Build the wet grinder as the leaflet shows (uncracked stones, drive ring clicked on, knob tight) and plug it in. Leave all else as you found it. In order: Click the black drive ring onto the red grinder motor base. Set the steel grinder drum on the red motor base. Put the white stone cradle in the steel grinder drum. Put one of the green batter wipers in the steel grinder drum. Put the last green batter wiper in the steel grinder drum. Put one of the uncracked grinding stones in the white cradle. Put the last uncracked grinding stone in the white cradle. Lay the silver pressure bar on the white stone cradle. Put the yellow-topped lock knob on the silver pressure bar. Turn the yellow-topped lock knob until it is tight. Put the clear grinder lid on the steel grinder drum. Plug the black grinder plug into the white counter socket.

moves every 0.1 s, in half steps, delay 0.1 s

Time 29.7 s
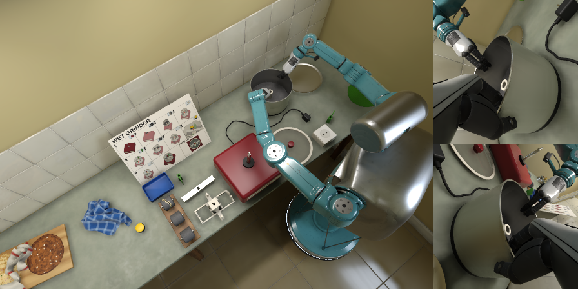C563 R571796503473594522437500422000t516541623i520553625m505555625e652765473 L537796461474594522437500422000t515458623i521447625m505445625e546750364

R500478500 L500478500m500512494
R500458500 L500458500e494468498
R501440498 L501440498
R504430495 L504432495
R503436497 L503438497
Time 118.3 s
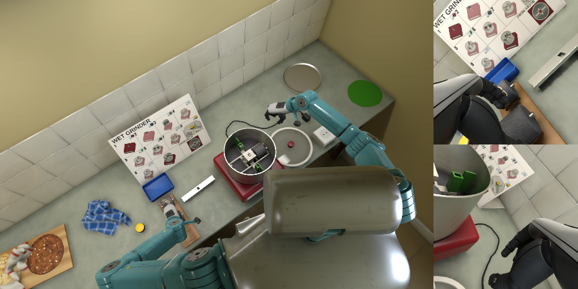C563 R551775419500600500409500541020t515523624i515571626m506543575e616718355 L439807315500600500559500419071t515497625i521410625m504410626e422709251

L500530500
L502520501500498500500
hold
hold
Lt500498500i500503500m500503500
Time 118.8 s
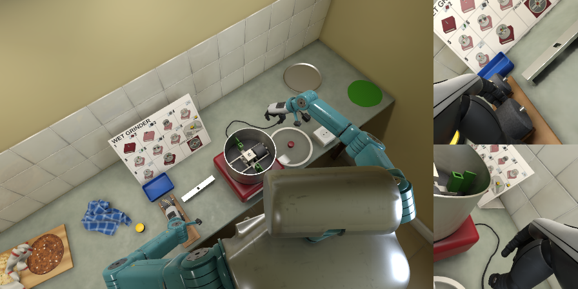C563 R551775419500600500409500541020t515523624i515571626m506543575e616718355 L439813315500600500559500420071t515497625i521410625m504410626e424713253

Lt500496500i500505500m500505500
Lt500496500i500505500m500505500
Lt500496500i500505500m500505500
Lt500496500i500505500m500505500
Lt500496500i500505500m500505500
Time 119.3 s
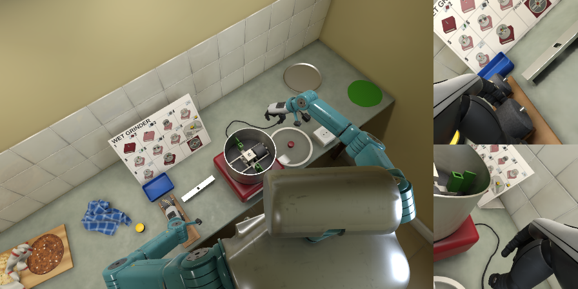C563 R551775419500600500409500541020t515523624i515571626m506543575e616718355 L439813315500600500559500420062t515493625i521415625m504416626e424713253

Lt500496500i500505500m500505500
Lt500496500i500505500m500505500
Lt500496500i500505500m500501500
Lt500496500i500503500m500502499
Lt500485498i500508499m500505498
Lt501476496i500514498m500509498
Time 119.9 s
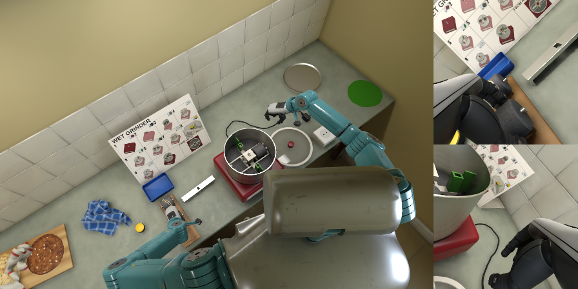C563 R551775419500600500409500541020t515523624i515571626m506543575e616718355 L439813315500600500559500420052t515489625i521422626m504421625e424713253

Lt502473495i500516497m500509498
Lt502473495i499519497m500512498
L500496500
L500478500i499519496
L500458500t502472494i500518496
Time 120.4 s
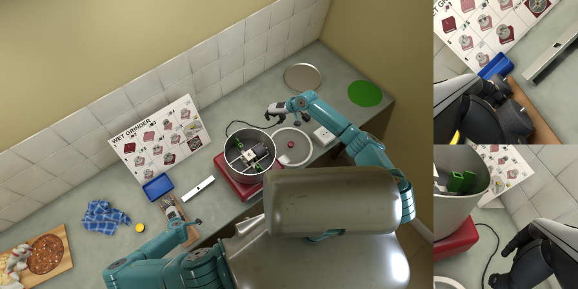C563 R551775419500600500409500541020t515523624i515571626m506543575e616718355 L439812315500600500559499420049t516487624i521423626m504422626e424713252

L500446500
L500442500
L499446502
L499454502
L500474500
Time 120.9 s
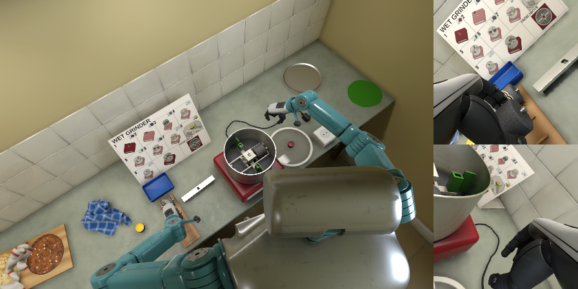C563 R551775419500600500409500541020t515523624i515571626m506543575e616718355 L439799315500600500559500420049t516487624i521423626m504423626e420705249

hold
L500498500
hold
L503494503
L516474513
L529452524
L545434534e494492523
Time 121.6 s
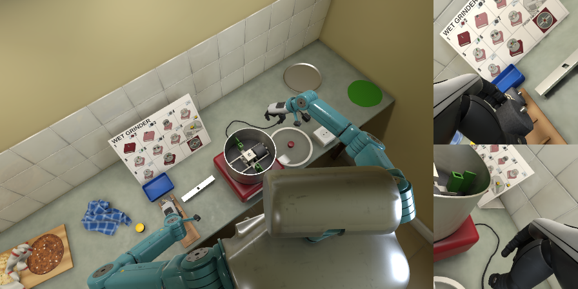C563 R551775419500600500409500541020t515523624i515571626m506543575e616718355 L440795316500600500559500420049t516487624i521423626m504423626e419703249

L554422539
L554418541499502502500
L554418541
L556416543
L557416541
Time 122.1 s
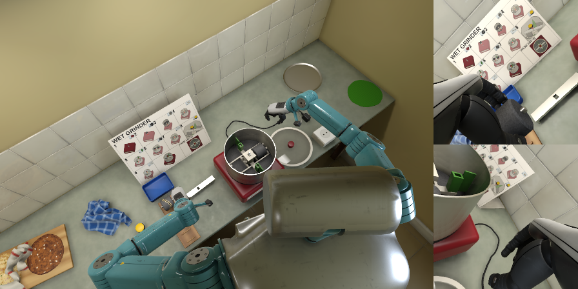C563 R551775419500600500409500541020t515523624i515571626m506543575e616719355 L453775326499600499559500419049t516487624i521423626m504423626e419703257

L557418541e513508570
L556420543e518506579
L562426548e529510588
L568436553e541514595
L574454558e554516601
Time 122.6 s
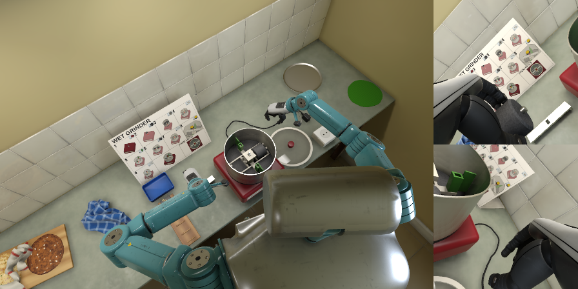C563 R551775419500600500409500541020t515523624i515571626m506543575e616719355 L469753337500600499559500419049t516487624i521423626m504423626e423706276

L580472560499500502500e564516599
L583490563e573516591
L585506564e578516579
L584514561e579514567
L583516560e580508560
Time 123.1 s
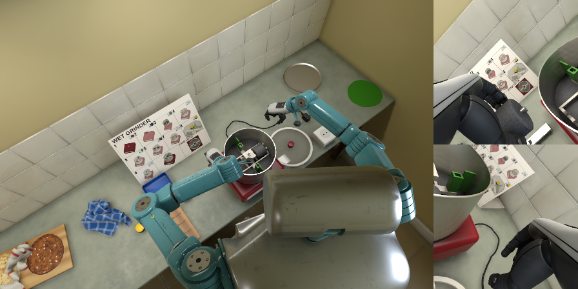C563 R551775419500600500409500541020t515523624i515571626m506543575e616719355 L491748354499600499559500419049t516487624i521423626m504423626e442711301

L577520558
L566526552
L543538533
L519548515
L505554504
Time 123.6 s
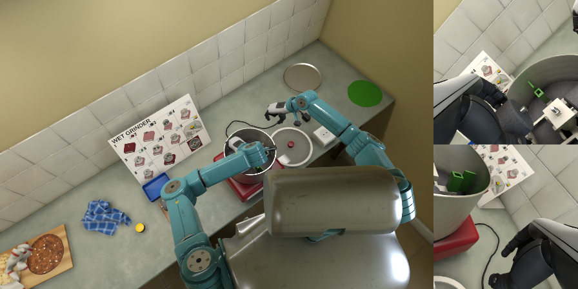C563 R551775419500600500409500541020t515523624i515571626m506543575e616719355 L509755367498600498559500419049t516487624i521423626m504423626e461713312

L500554500
L500552500e503514490
L498546499e502510491
L498526499
hold
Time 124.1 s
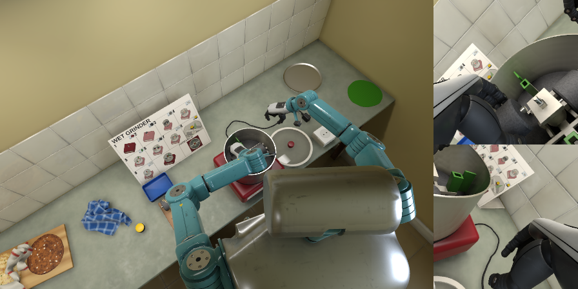C563 R551775419500600500409500541020t515523624i515571626m506543575e616718355 L510769368499600499559500419049t516487624i521423626m504423626e463718309

Lt500472494
L500498500
L500500500
L500508500500502500500
L500516500
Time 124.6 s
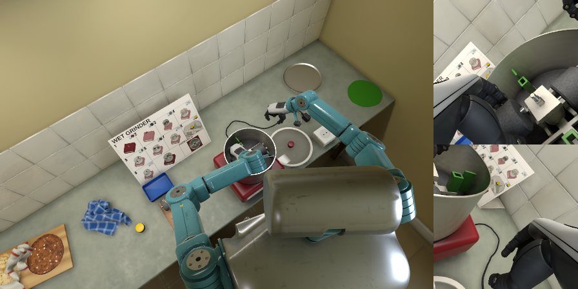C563 R551775419500600500409500541020t515523624i515571626m506543575e616718355 L510771368499600499559500419049t515487624i521423625m504423626e463718309

L500520500
L501520498
L501522498
L500520500
L500512500t503472494i499517496m501511497
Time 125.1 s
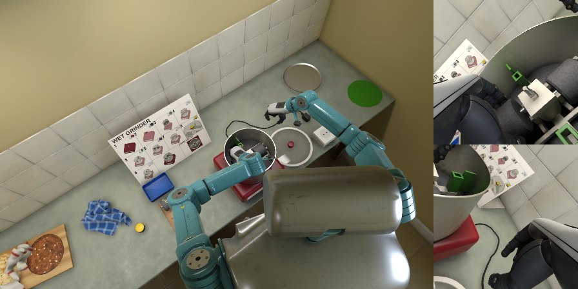C563 R551775419500600500409500541020t515523624i515571626m506543575e616718355 L510777368499600499558500419049t515487624i521423625m504423626e464720308

hold
hold
hold
L500496500499500502500
L500498500
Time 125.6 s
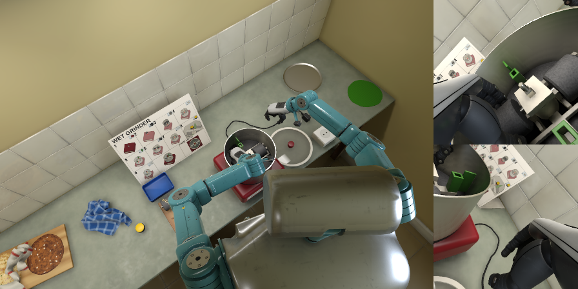C563 R551775419500600500409500541020t515523624i515571626m506543575e616718355 L510778368499600499558500419049t516487624i521423625m505423626e464721307

L500504500
L500512500
L500516500
L500518500t501479497i499513498m500508498
Lt500493499i500505499m500503499
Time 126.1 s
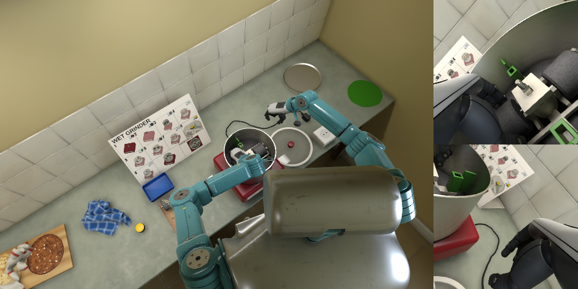C563 R551775419500600500409500541020t515523624i515571626m506543575e616718355 L510781368498600498558500419049t516487624i521423625m505423626e465722307

Lt500501500i500499500m500499500
Lt500501500i500499500m500499500
Lt500501500i500498500m500498500
Lt500501500i500498500m500498500
Lt500504500i500494500m500494500
Lt500506500i500492500m500492500
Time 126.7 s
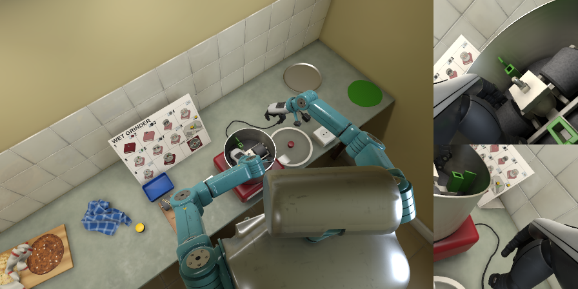C563 R551775419500600500409500541020t515523624i515571626m506543575e616718355 L510782368498600499558500419055t516490624i521420625m504420626e465722307

Lt500504500i500494500
Lt500501500
hold
hold
L500470500e490486510
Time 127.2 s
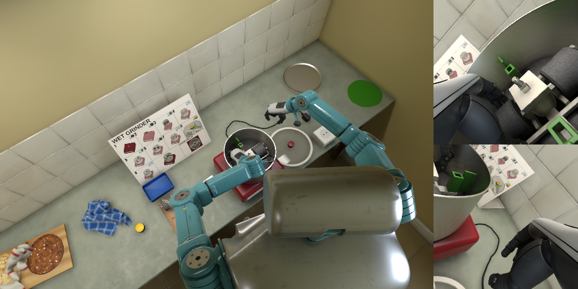C563 R551775419500600500409500541020t515523624i515571626m506543575e616718355 L510782368498600498558500419066t516494624i521413625m504412626e465722307

L500436500
L500418500
L498414499t499496500i500503500m500503500
L482420493500500500500t499494500i500505500m500505500
L462434487e456472500
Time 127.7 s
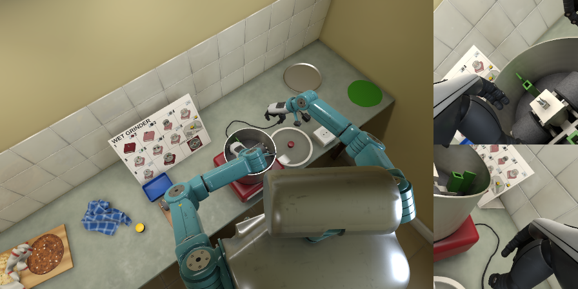C563 R551775419500600500409500541020t515523624i515571626m506543575e616719355 L509764368498600499558500418063t515492624i521415625m504414626e462717310

L432462476t500495500i500504500m500505500e434478480
L408488467500498500500t501494500i500504500m500502499e419486454
L398502461t500499500i500502500m500502499e416490439
L399510462498498499500t500495500i500504500m500503500e419488431
L405528464t500501500i500499500m500501500e430492428
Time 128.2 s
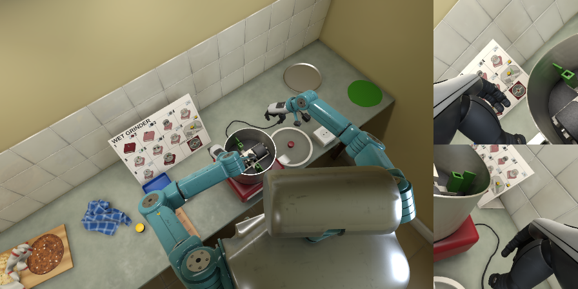C563 R551775419500600500409500541020t515523624i515571626m506543575e616718355 L488757360499600499559500419051t515486624i521420625m504419625e444712301

L413548468500498500500i500499500e443496428
L427570472500498500500e462504436
L441586478500496500500e480512448
L455596482e494520459
L463600485e502524468
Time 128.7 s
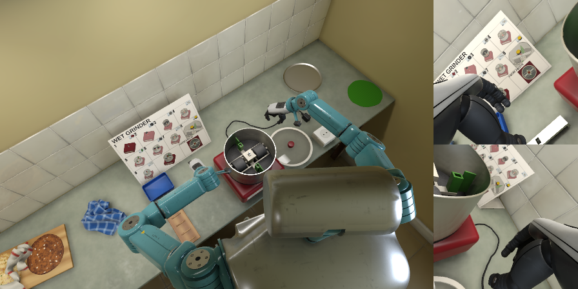C563 R551775419500600500409500541020t515523624i515571626m506543575e616718355 L468774352499600499561500421051t515486624i521420625m504420625e431712284

L465602487501498498500e507524475
L465598487e509524479
L472580487e511522486
L482556490e510516490
L491530495
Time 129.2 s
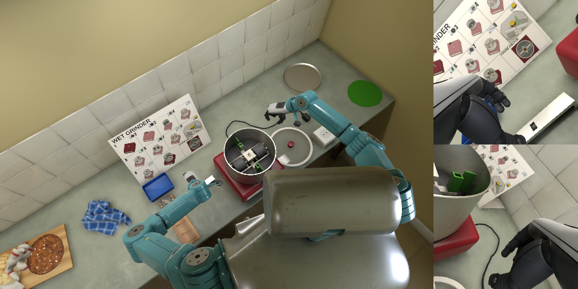C563 R551775419500600500409500541020t515523624i515571626m506543575e616719355 L459799349500600499561499421051t515486624i521420625m504420625e433719278

hold
hold
hold
hold
L505522507
L511544512
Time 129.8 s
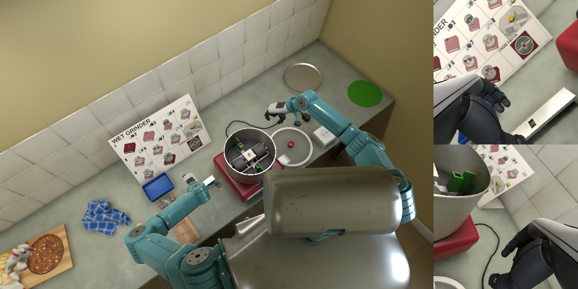C563 R551775419500600500409500541020t515523624i515571626m506543575e616718355 L458802349500600499561500421051t515486624i521420625m504420625e433720277

L513550513
L511544512502498501500
L506538505
L502532501
L500518500
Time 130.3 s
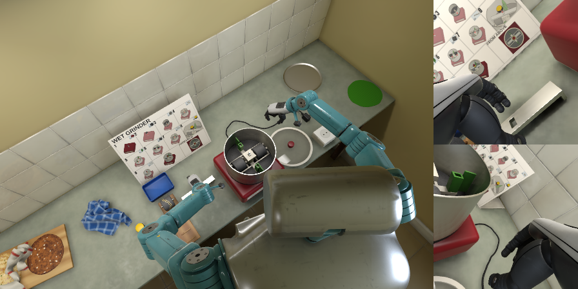C563 R551775419500600500409500541020t515523624i515571626m506543575e616718355 L461814351500600500562500422051t515486624i521420625m504420625e441726280

L500506500
hold
Lt500497500i500503500m500502500
Lt500495500i500505500m500505500
Li500505500
Lt500496500i500505500m500505500
